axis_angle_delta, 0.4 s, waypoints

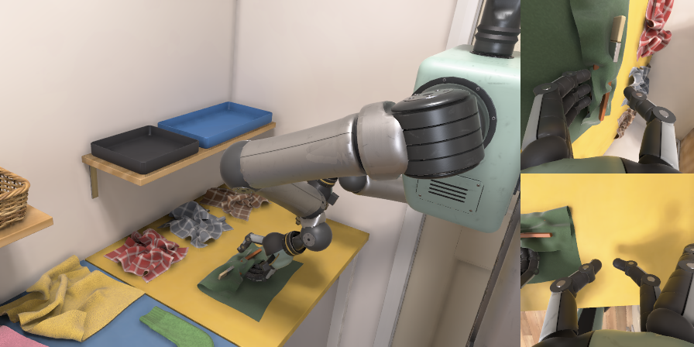R 449 -208 904, 34 0 -94, 0 -100 0, 16, tips 0 -18 145, 23 103 129, 0 16 146, -23 103 129. L 496 0 846, 77 2 -64, 64 2 77, 50, tips 0 35 145, 23 -33 147, 0 -33 146, -23 -33 146. Base. Camera -24 854 1549, 47 -79 -41, -84 -54 8

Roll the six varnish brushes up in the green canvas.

right position: 0.0 0.0 0.0; gripper: 1.6; thumb: 0.0 -0.1 0.0; index: 0.0 0.1 0.0; middle: 0.0 0.0 0.0; ring: 0.0 0.0 0.0
left position: -2.2 -0.1 1.4; rotation: -0.13 0.97 0.21 2.7; gripper: 5.1; thumb: 0.0 0.0 0.0; index: 0.0 0.0 0.0; middle: 0.0 0.0 0.0; ring: 0.0 0.0 0.0
base: 0.0 0.0 0.0
